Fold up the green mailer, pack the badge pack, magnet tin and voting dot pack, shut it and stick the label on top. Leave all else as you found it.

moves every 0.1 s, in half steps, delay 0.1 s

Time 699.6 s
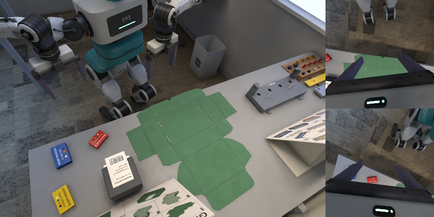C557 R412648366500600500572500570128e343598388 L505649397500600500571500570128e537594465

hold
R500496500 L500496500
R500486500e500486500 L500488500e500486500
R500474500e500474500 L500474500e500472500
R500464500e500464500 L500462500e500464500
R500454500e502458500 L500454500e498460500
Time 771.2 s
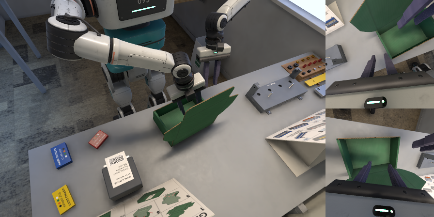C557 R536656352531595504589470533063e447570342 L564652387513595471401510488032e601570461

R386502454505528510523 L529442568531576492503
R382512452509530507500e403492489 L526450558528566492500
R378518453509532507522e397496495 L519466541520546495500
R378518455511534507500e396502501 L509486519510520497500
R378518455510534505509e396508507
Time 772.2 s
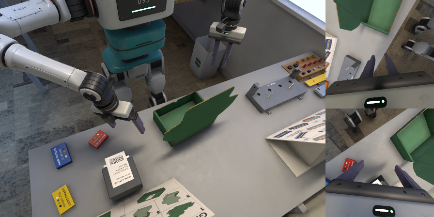C557 R467662327522597504592481466118e384574346 L571639402508599488412512547035e601567477

R377508463511536507500
R377508463511536507500e429538547
R375510461511536507500e437534549
R375510461513538507500
R377508463512538505500
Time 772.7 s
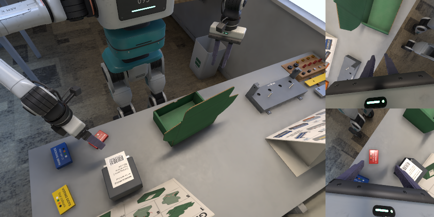C557 R436664318519598508577490438118e368581358 L571639402507599488412512546035e601567477

R377508463510536505500
R387508466509532507500
R410506470509526507500
R440504480504518504500
R473502490502508502500
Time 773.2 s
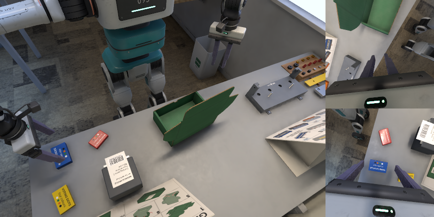C557 R406666309519598511555499416118e359586367 L571639402508599488412512546035e601567476

R494500496500502502500
hold
hold
R502500500
hold
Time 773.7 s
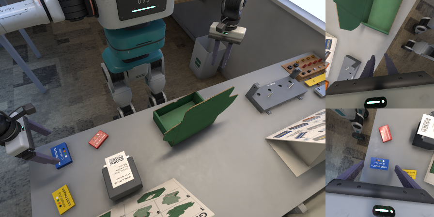C557 R406666309518598511554500416118e359586367 L571639403508599488412512546035e601567476

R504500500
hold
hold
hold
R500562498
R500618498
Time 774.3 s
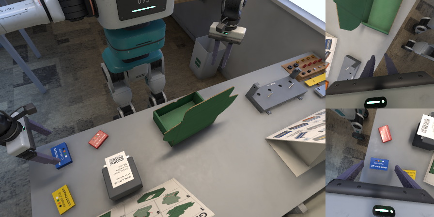C557 R406666309518598511554500416118e359586367 L571639403508599488412512546035e601567476

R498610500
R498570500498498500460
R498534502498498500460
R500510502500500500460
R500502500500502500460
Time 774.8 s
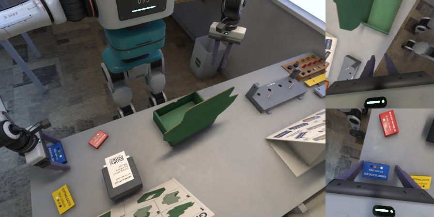C557 R406688309517598512555500416117e364588361 L571639403508599488412512546035e601567476

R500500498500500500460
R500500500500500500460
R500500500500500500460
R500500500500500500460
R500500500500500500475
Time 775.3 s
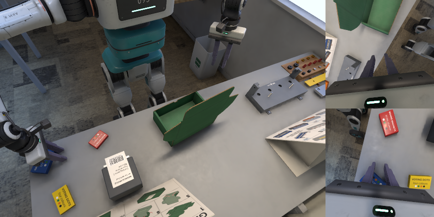C557 R406688309518598512554500416015e364588361 L571639403508599488412512546035e601567476

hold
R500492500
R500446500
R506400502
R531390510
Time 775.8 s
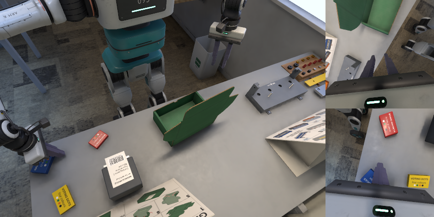C557 R406680309518598511554500416000e361587364 L571639402508599488412512546035e601567476

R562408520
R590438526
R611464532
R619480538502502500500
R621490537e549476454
